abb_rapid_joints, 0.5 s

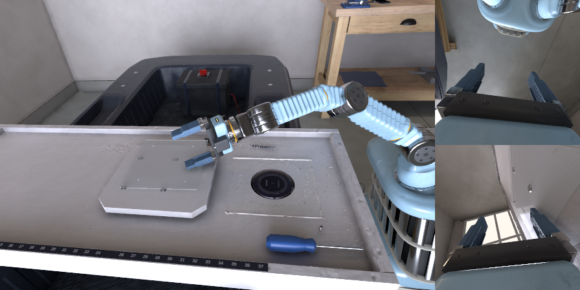R joints 87 32 53 49 -90 23 -39, 368 -947 869, 37 -90 -20, -8 19 -98, 93. L joints -69 22 -19 60 -6 115 49, 311 -31 962, 0 0 -100, 0 100 0, 94. Torso joints 241. Camera 925 -758 1298, -80 -14 -59, -13 99 -7
T_ROB_R: MoveAbsJ [86.9,32.5,52.8,48.9,-89.7,22.5,-39.0], vmax, fine, tool0;
T_ROB_R: g_MoveTo 93.1;
T_ROB_L: MoveAbsJ [-69.0,21.8,-18.6,59.6,-6.3,115.2,48.7], vmax, fine, tool0;
T_ROB_L: g_MoveTo 94.0;
Set_torso [241.5];

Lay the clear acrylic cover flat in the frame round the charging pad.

T_ROB_R: MoveAbsJ [88.0,30.0,50.9,53.6,-92.7,21.5,-32.4], vmax, fine, tool0;
T_ROB_R: g_MoveTo 94.0;
T_ROB_L: MoveAbsJ [-68.9,21.9,-18.6,59.4,-6.3,115.3,48.7], vmax, fine, tool0;
